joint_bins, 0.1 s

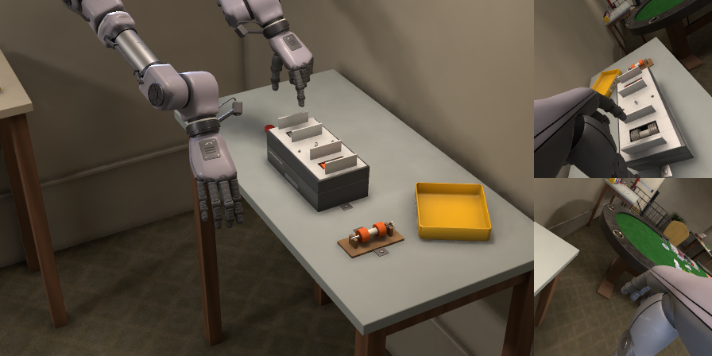R joints 41 -18 26 147 35 -151, 621 44 166, 0 0 -100, 100 0 0, 96, tips 15 -12 123, 26 105 124, 5 106 125, -16 106 122, -40 102 103. L joints -39 5 112 -17 -41 36, 246 328 167, 0 0 -100, -93 -37 0, 58, tips 15 4 125, 25 -96 126, 5 -43 74, -11 -40 66, -27 -38 60. Torso joints 761. Base. Camera 1946 -332 1124, -79 28 -55, 35 94 -2

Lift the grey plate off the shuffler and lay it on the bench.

128 128 128 128 128 128 255 128 128 128 128 128 128 128 128 128 128 128 128 128 128 128 142 133 122 144 124 110 185 128 129 128 128 127 128 128 128 128 128 128 128 128 128 128 128 128 128 128
